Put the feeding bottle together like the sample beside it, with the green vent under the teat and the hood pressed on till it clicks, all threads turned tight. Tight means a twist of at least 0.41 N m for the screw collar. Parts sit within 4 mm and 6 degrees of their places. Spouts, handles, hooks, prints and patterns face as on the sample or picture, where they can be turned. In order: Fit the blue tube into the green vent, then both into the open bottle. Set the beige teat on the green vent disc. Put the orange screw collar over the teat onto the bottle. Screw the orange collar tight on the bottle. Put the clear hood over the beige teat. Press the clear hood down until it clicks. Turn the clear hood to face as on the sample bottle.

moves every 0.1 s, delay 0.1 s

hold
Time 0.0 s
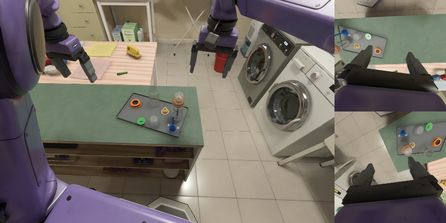C551 R535570348500600500403500525094e574521274 L427575348500600500403500525094e467506276

Le495498498
Le487494495
Le482492493
hold
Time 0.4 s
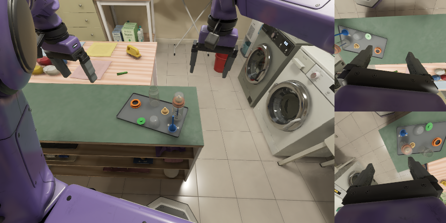C551 R535570348500600500403500525094e574521274 L427575348500600500403500525094e464504274

hold
hold
hold
hold
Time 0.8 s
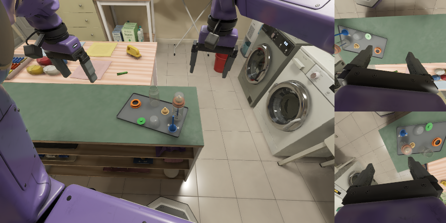C551 R535570348500600500403500525094e574521274 L427575348500600500403500525094e462504274

B507500507
B522500521
B538501536
R499503507 L499503506 B546502545
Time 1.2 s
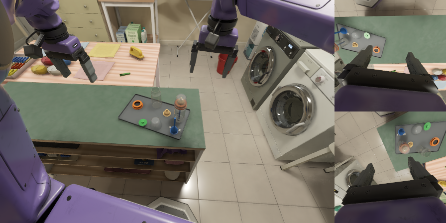C551 R535569349500600501403500525094e574522277 L427575349500600501403500525094e462504276

B545502543
B535501532
R499497495 B518500516
R501496491 L501496492
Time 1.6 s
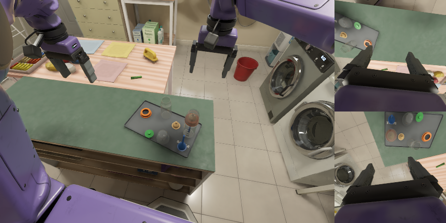C552 R535571348500600499403500525094e574521271 L427576347500600499403500525094e462503271

hold
hold
hold
hold
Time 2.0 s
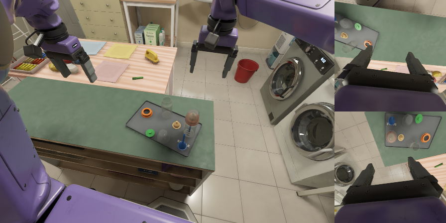C551 R535570349500600500403500525094e574522275 L427575348500600500403500525094e462504274

hold
hold
hold
hold
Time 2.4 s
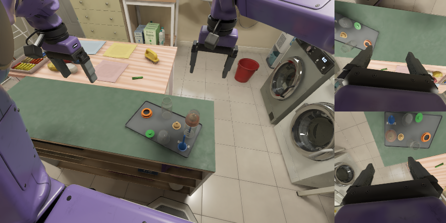C551 R535570349500600500403500525094e574522275 L427575348500600500403500525094e462504274

hold
R500507497501505503500 L505506500500496500500
R501514489503512507500 L511512497500491500500
R504525478506522513500 L522523493500483500500
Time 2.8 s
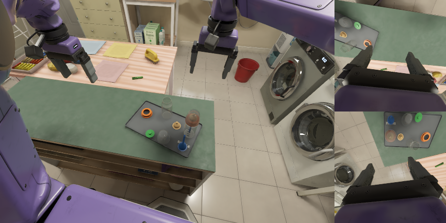C551 R536573347496600502405496532094e578521273 L429578347500600500402500519094e464504273

R506535469508531519500 L532532491500476500500e523507497
R507543462508538525500 L540542489500469500500e519505494
R506546458506541529500 L545548488500464500500e512502492
R505547456503542532500 L547551487500462500500e506500493
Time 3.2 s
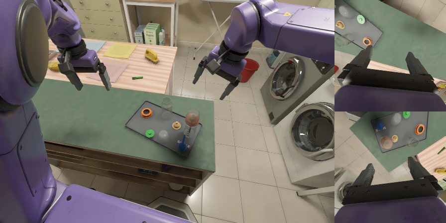C551 R538587335474595517431469565094e601524262 L441591344500600500401500485094e469506272

R503544457500539532500 L546549487500463500500e502500496
R501531468499528524500 L533535490500474500500e494497498
R500517482499515514500 Le485494499
R499509491499508508460 L510510498500492499460e480493500
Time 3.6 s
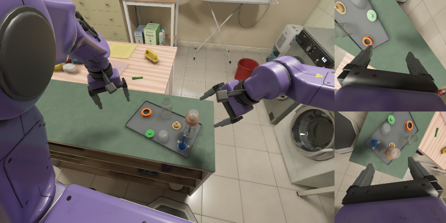C551 R539596326457586528462455581094e617532250 L451602342499600500409499458094e468505272

R499519485497514514460 L517520496500485499460e485496504
R501534475495524525460 L531536492500474499462e494501510
R500546467493530534479 L543547489500466500500e502505516
R496549466491531539500e529540469 L548550487500463500500e507509520
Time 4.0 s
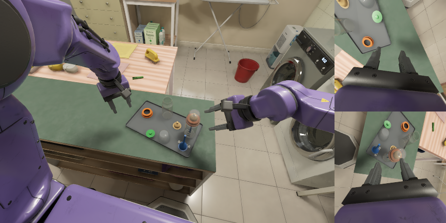C551 R539607318443574536498454589040e626540243 L462613339500600499425499434051e466505274

R487546474489528538500 L544549488500464500500e508511522
R478542483488524537500 L538547490501467500500e509513523
R470537494487521536500 L532546492501469499500e510514524
R464534505486519537500 L530546492500471499500e510517526
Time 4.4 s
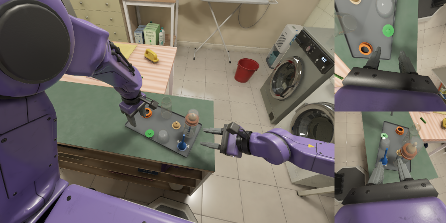C551 R533620313429555545534471589040e628546243 L473627336499600500451499413051e469509282

R465528512487517534500 L526541493500475499500e509517525
R470521515490513527500 L519532495500481500500e506515521
R479512512494508518500 L511521497500488500500
R487505507497504509500
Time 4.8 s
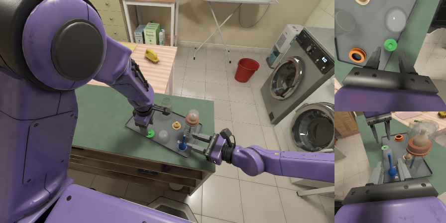C551 R523628316421535551554499584040e624555258 L480640334500600499474499403051e472514288

R494501503
hold
hold
hold
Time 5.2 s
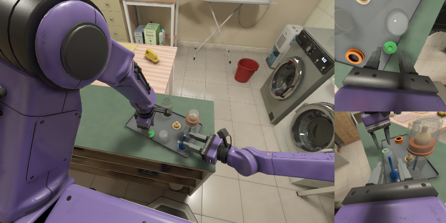C551 R522628317421534551555500584040e624557259 L481640334500600499475499403051e472515290

hold
R496501502 L500504500501500500475
R492503505500500500486 L500508500
R486506509 L500514500
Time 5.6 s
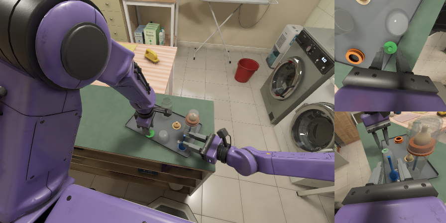C551 R521628318421534551555500584026e623557261 L481641334500600500475500403026e472515290

R481509513 L500517500
R479510514501500500500 L500516500
R480509513 L500513500
R485506510
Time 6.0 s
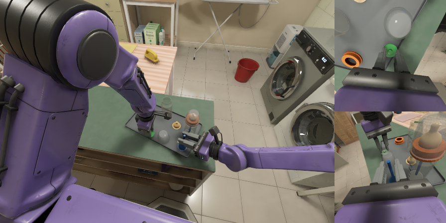C551 R515631322421534551555500584026e617558269 L481646334500600500475500403026e473518293

R490504506 L500503500500500500485
R495502503
hold
hold
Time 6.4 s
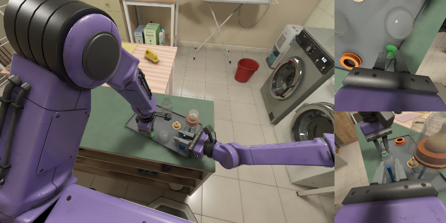C551 R512633323421534551555500584026e615559272 L481647334500600500475500403026e473519294

hold
hold
R500500500500500500484
L500495500
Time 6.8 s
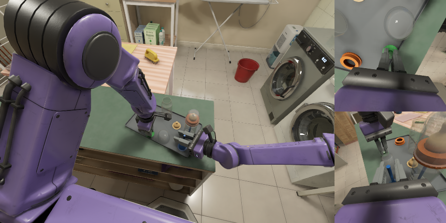C551 R512633324421534551555500584011e615559272 L481647334500600500475500403013e473519294

R500499500 L500489500
R500496500 L501476501
R499490500 L502463502e487480479
R497479500 L503448504
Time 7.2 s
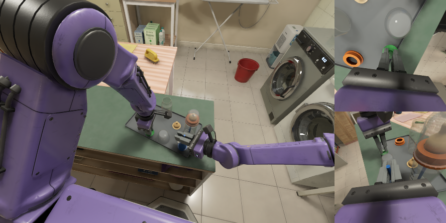C551 R512631324421534551555500584011e615558271 L481641335500600500475500403013e472515290

R493467500 L504438505e477472467
R487454502 L505432506e476473466
R481446505501499499500 L506429507
R474444510505497498500 L506428508
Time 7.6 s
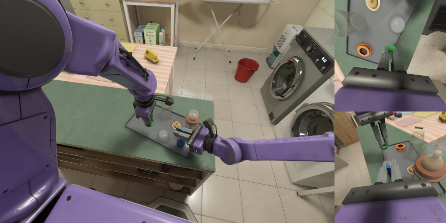C551 R508616325421534551554499584011e613549270 L483617337500600501475500403013e465506279

R469446515511494496500 L506428509
R467451519522490493500 L508428509e474488479
R466457523532486490500 L509428509e451491496
R467463524543482487500 L509428510e442494507
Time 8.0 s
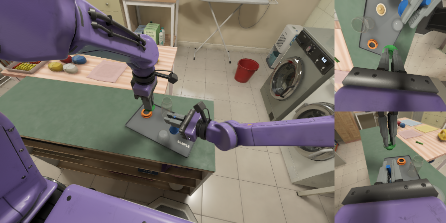C551 R499602330419529550546479587011e604538272 L485596339500600500475500403013e456502271

R467467526550480485500 L507428512e451498510
R469471526555480485500 L508429515e474500508
R470473527557481485500 L510430516e493502506
R472476528559484486500 L514431518e506503509
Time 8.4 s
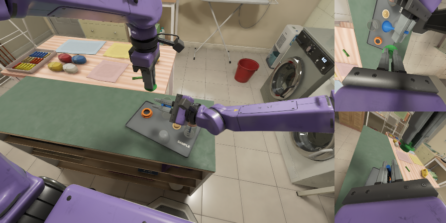C551 R488592339412515544520427565011e596537277 L488573343500600501475501403013e445501273

R472478530559486487500 L517434521
R473480532560489489500 L519441527
R475482535561491490500 L521452533
R480485536562493492500 L522470535
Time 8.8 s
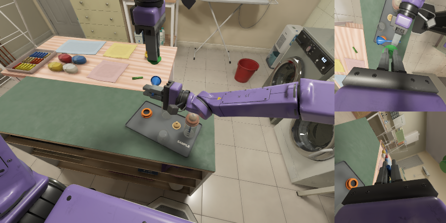C551 R479585349407500536502400505011e584539284 L493552351500600500475500403013e451503280

R487487537562496493500 L522486534
R498490534562498494500e477529517 L517500526
R509492529562501495500e485529513 L512507518500500499500
R522494520562504497500e496527509 L506507509
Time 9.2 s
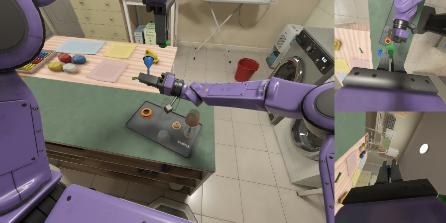C551 R476581360405484526496421438011e576548290 L499549360500600500475500403013e457509289

R531494512561505498500 L503504504
R535493505557507500500
R534493501550507500500
R527493499539506501500
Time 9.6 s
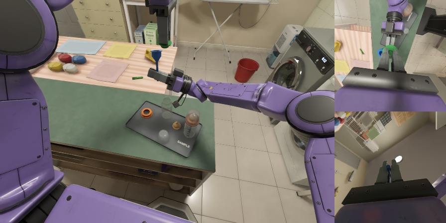C551 R487579363406471517490475404011e578556291 L500550362500600500475500403013e458510290

R518494498528504501500
R510496499516503501500
R504498499
hold
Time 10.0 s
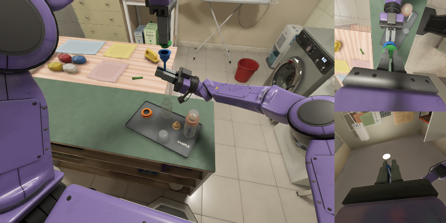C551 R491578363407466513486500401011e581558291 L500550362500600500475500403013e458510290

hold
hold
L500504500
L499509500
L499513500
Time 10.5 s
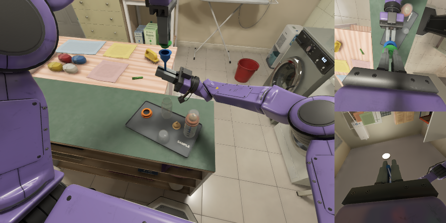C551 R491578363407466513486500401011e581558291 L500551362500600500475500403013e458510290

L499515501
L500514500
L500511500
L500507500
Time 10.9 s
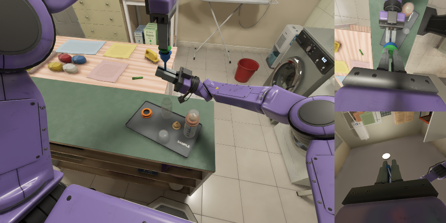C551 R491578363407466513486500401011e581558291 L500556362500600500475500403013e458510290

hold
L500502500
hold
hold
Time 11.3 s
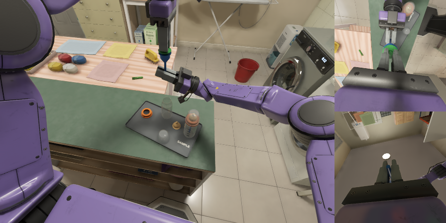C551 R491578363407466513486500401011e581558291 L500557362500600500475500403013e458510289

R500499500500500500539
hold
hold
hold
R503502499
